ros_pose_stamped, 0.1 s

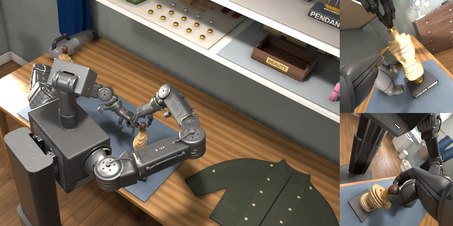R 410 16 320, 0 0 -100, -79 62 0, 28, tips 13 21 105, 20 63 105, 5 59 105, -8 34 55, -18 32 50. L 414 120 188, -9 -35 -93, -49 83 -26, 23, tips 12 -15 104, 13 -64 105, 5 -37 62, -9 -34 55, -18 -34 49. Base. Camera -421 -879 1596, 53 48 -70, 74 -66 11
right_pose: {position: {x: 0.4100, y: 0.0165, z: 0.3204}, orientation: {x: -0.437, y: 0.899, z: -0.001, w: 0.000}}
right_gripper: {position: 0.0280}
right_thumb: {thumb_x: 0.0132, thumb_y: 0.0208, thumb_z: 0.1045}
right_index: {index_x: 0.0199, index_y: 0.0634, index_z: 0.1051}
right_middle: {middle_x: 0.0051, middle_y: 0.0594, middle_z: 0.1055}
right_ring: {ring_x: -0.0079, ring_y: 0.0336, ring_z: 0.0549}
right_little: {little_x: -0.0181, little_y: 0.0323, little_z: 0.0497}
left_pose: {position: {x: 0.4140, y: 0.1202, z: 0.1884}, orientation: {x: 0.240, y: -0.953, z: 0.161, w: 0.087}}
left_gripper: {position: 0.0227}
left_thumb: {thumb_x: 0.0124, thumb_y: -0.0149, thumb_z: 0.1042}
left_index: {index_x: 0.0131, index_y: -0.0637, index_z: 0.1053}
left_middle: {middle_x: 0.0048, middle_y: -0.0367, middle_z: 0.0620}
left_ring: {ring_x: -0.0087, ring_y: -0.0340, ring_z: 0.0550}
left_little: {little_x: -0.0185, little_y: -0.0337, little_z: 0.0490}
base: {forward: 0.0000, left: 0.0000, turn_left: 0.000}

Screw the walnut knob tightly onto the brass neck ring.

right_pose: {position: {x: 0.4100, y: 0.0157, z: 0.3207}, orientation: {x: -0.333, y: 0.943, z: -0.002, w: 0.004}}
right_gripper: {position: 0.0102}
right_thumb: {thumb_x: 0.0132, thumb_y: 0.0318, thumb_z: 0.1015}
right_index: {index_x: 0.0189, index_y: 0.0574, index_z: 0.1041}
right_middle: {middle_x: 0.0051, middle_y: 0.0554, middle_z: 0.1035}
right_ring: {ring_x: -0.0079, ring_y: 0.0336, ring_z: 0.0519}
right_little: {little_x: -0.0171, little_y: 0.0323, little_z: 0.0477}
left_pose: {position: {x: 0.4139, y: 0.1196, z: 0.1882}, orientation: {x: 0.240, y: -0.953, z: 0.160, w: 0.087}}
left_thumb: {thumb_x: 0.0122, thumb_y: -0.0150, thumb_z: 0.1042}
left_middle: {middle_x: 0.0048, middle_y: -0.0367, middle_z: 0.0622}
left_little: {little_x: -0.0181, little_y: -0.0338, little_z: 0.0485}
base: {forward: 0.0000, left: 0.0001, turn_left: 0.000}
